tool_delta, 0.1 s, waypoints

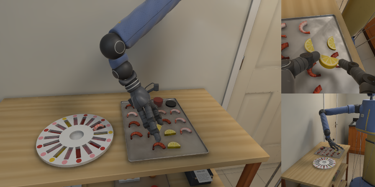R 90 480 595, 56 80 -22, -17 -15 -97, 87, tips 0 -30 176, 15 125 156, -15 35 178. Base. Camera 567, 2 49 87, 100 -3 0

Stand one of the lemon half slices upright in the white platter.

R459503468529486458485t500504499m500494499 B500500500
